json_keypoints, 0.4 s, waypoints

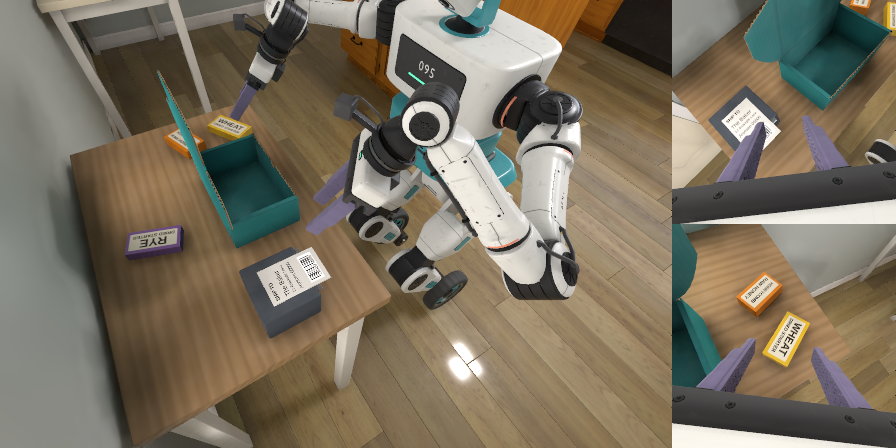R 474 -299 104, 44 -35 -82, -61 -79 1, 86. L 507 161 171, 42 -35 -84, -65 -76 0, 56. Base. Camera 688 490 644, -33 -50 -80, -85 53 2
{"right": {"points": [421.3, -256.9, 203.4, 506.8, -257.4, 104.0, 442.2, -340.9, 104.9]}, "left": {"points": [457.0, 202.5, 272.0, 482.3, 131.5, 171.1, 531.4, 189.7, 171.2]}, "base": [0.0, 0.0, 0.000]}

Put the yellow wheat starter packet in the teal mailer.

{"right": {"points": [466.1, -263.3, 144.4, 546.3, -295.7, 45.9, 455.6, -349.8, 46.4]}, "left": {"points": [456.9, 202.8, 271.7, 482.3, 131.6, 171.0, 531.5, 189.8, 171.1]}}
